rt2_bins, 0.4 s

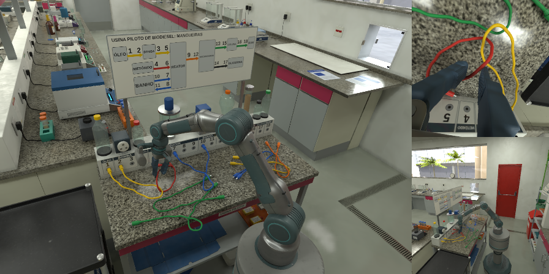R 520 395 101, 2 15 -99, -17 97 15, 26. Base. Camera -462 527 962, 78 -30 -55, -34 -94 4

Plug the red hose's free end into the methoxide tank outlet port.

0 180 130 134 132 128 132 181 128 128 128
